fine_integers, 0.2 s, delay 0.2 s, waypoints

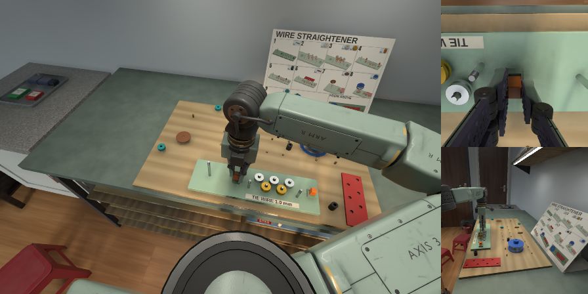R 534 34 831, 0 0 -100, 1 100 0, 14. Base. Camera 231 16 1315, 62 13 -77, 21 -98 0
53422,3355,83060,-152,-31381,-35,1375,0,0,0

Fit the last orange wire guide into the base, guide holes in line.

53416,3316,81987,-389,-31385,-32,994,9,35,1
